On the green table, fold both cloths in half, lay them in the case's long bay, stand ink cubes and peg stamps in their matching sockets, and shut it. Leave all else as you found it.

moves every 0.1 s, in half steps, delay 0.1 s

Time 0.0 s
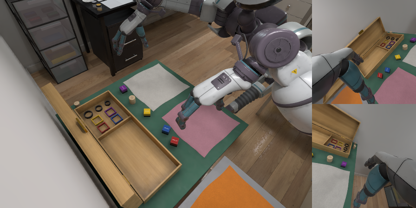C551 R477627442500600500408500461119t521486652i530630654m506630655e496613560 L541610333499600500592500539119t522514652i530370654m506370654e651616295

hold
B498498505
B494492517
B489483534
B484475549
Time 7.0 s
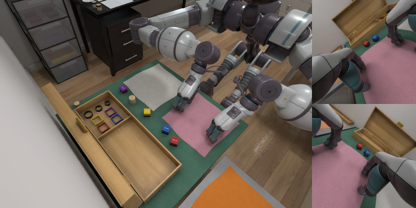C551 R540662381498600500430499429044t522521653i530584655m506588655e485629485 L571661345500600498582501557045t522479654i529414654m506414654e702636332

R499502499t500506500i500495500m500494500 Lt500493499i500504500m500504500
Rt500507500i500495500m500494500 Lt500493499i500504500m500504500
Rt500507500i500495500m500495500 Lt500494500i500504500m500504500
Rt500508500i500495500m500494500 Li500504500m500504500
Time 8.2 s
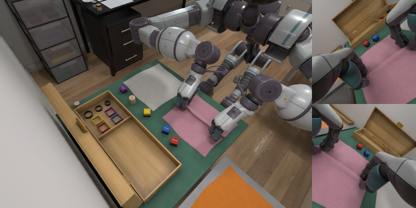C551 R540662381498600500430499429009t521537654i530566655m506567655e485629486 L571661345500600498582501557017t521467654i530430655m506430654e702636332

Rt500507500i500495499m500494500 Lt500493500i500506500m500505500
Rt500507500m500496500 Lt500493500i500506500m500505500
Rt500507500 Lt500491499i500506499m500505500
Rt500509499 Lt500491499i500505499
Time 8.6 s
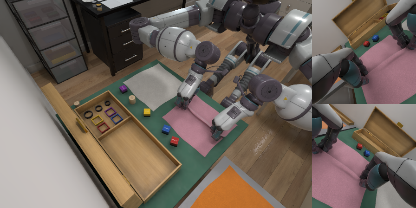C551 R540661381498600500430499429000t521542654i530562655m506561655e485629485 L571661345499600498582502557005t521461654i530436655m506436655e702636332

Lt500491499
R497502500t500508498i500496499m500498499
Rt501512497i500493498 L499502499t500492499
Rt501514496i500491497m500496498 Lt500491499
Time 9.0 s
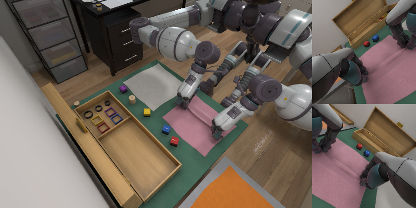C551 R540661381498600500430499429000t521544654i530563655m506560655e485629486 L571661345499600498582502557000t521457654i530438655m506439655e702636332

R500498500m500497498 L499498499t500492499m500501500
R500486500 L499488499t500492497i499505498m500502499
R500470497 L499472499t501489496i499508497m500503498
R501452499e499468493 L499452501t501486495i499510496m500504498
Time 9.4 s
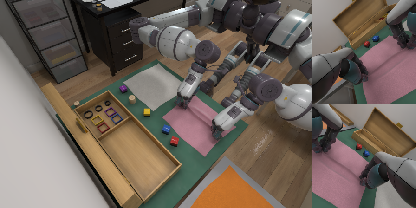C551 R540660381498600500430498429000t522545654i531562655m506559654e485628486 L571660345499600498582502557000t521455654i530437655m506439654e701636332

R503442500e499458493 L499440501
R500444500e499444496 L499444501
R500456500e497438500 L500456500t501486496
R500476500e497456503 L500476500
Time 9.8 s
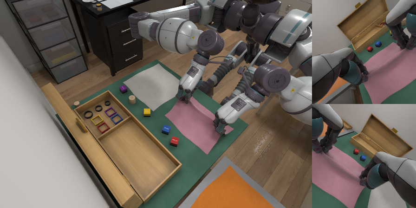C551 R540649381498600500430498429000t522545654i531562655m506559654e485620484 L570649345499600498582502557000t521454654i530437655m506440654e699633331

R500490500
hold
hold
L500500500
hold
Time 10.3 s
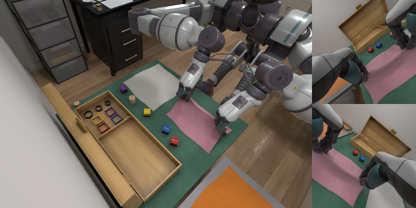C551 R540647381498600500430498429000t522545654i531562655m506559654e485615485 L570646345499600498582502557000t521454654i530437655m506440654e697632331

hold
R512482510e500476500 L512480510
R526460522e503440500 L526458522
R539438532e503412506 L539438532499500499500
R541434535e507404507 L541434535
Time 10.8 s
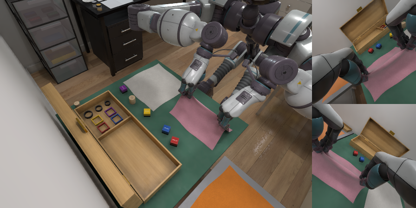C551 R543642384498600500430498429000t522545654i531562655m506559654e485609485 L574641348499600498582502557000t521454654i530437655m506440654e698630330

R536444532e510420505 L534442531
R526458522e508436506 L525456523
R514478512e507464502 L514476512
Re503482503
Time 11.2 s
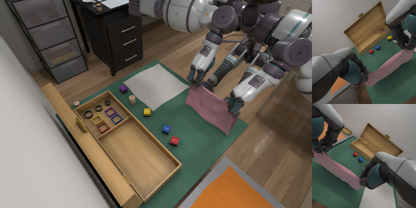C551 R550631390497600500430498429000t522545654i531562655m506559654e486593486 L580630354499600497582502557000t521454654i530437655m506440654e700625330

R500500500501502499500
hold
hold
hold
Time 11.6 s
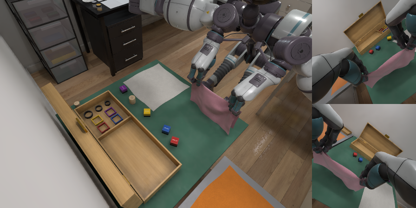C551 R550630390498600500429499430000t522545654i531562655m506559654e487590486 L581630354500600498582501557000t521454654i530437655m506440654e700624330

hold
L500498500
R501492501 L501490501
R501482501500498500500 L501482501
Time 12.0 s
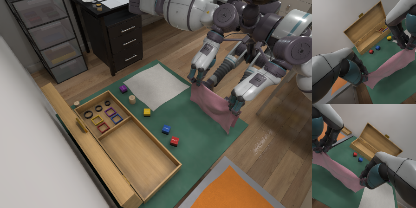C551 R550630390498600500429499430000t522545654i531562655m506559654e487590486 L581630354500600498582501557000t521454654i530437655m506440654e700624330

R501480501 L500482500
R499488499 L499488499500498500500
R493502493 L493502493
R486516488 L486516488
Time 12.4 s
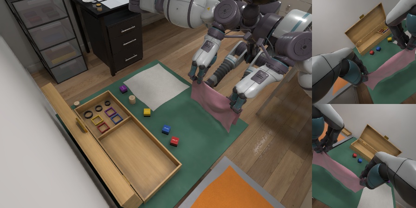C551 R550627390498600500430499429000t522545654i531562655m506559654e487589486 L581627354500600498582501558000t521454654i530437655m506440654e698623330

R481530485 L482530484
R478536482 L479536481
R482540484 L482540484e507514502
R488542490 L488542490e511510503
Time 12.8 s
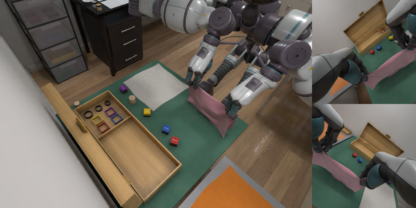C551 R546633387498600501430499429000t522545654i531562655m506559654e486593487 L577632350500600498582501558000t521454654i530437655m506440654e697626330

R490540493499500501500 L490542493
R488542490 L488542490
R475550479e497528500 L475548479
R463558469e494530505 L463558469
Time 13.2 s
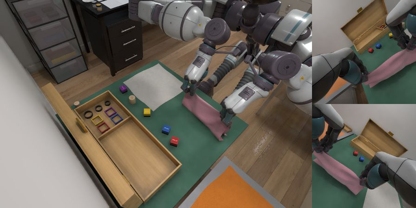C551 R544642384497600500430498429000t522545654i531562655m506559654e485598487 L574641348500600498582501558000t521454654i530437655m506440654e698628330

R456562462e496536501 L456562462
R454560460e496536501 L454562460
R460554466e499532499 L460554466
R467544474e499526501 L467544474
